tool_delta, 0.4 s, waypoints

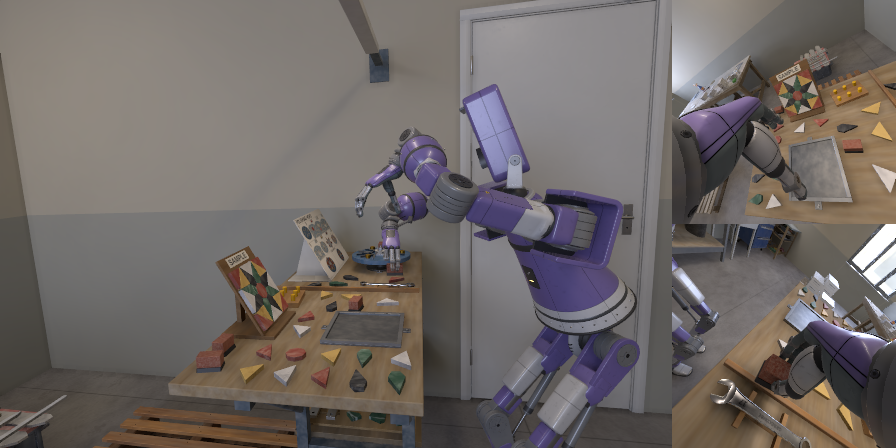R 202 380 1429, 0 100 0, -13 0 -99, 27, tips 15 24 125, 23 67 125, 6 67 125, -10 43 56. L 120 138 1157, 0 100 0, 99 0 14, 96, tips 15 12 123, 21 -106 124, 4 -106 125, -13 -107 122. Base. Camera 480, -1 15 99, 100 5 0

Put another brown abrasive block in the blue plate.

R516405471500501569485t502523493i499488497m500489496r500500500 L500501499500500500500 B500500500
